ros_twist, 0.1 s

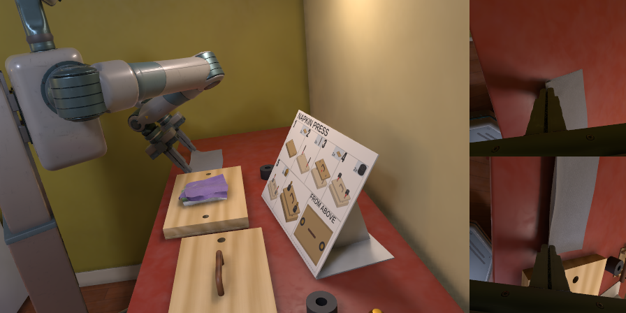R 425 99 31, 44 -27 -86, 71 -48 52, 2. L 549 303 30, 45 -27 -85, 73 -44 52, 2. Base. Camera -61 -1123 565, 46 81 -36, 83 -54 -14

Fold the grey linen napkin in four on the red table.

right_twist: {linear: {x: -0.011, y: 0.006, z: -0.015}, angular: {x: -0.01, y: -0.01, z: 0.03}}
right_gripper: {position: 0.000}
left_twist: {linear: {x: -0.011, y: 0.007, z: -0.016}, angular: {x: 0.00, y: -0.05, z: 0.00}}
left_gripper: {position: 0.000}
cmd_vel: {linear: {x: 0.000, y: 0.000}, angular: {z: 0.00}}
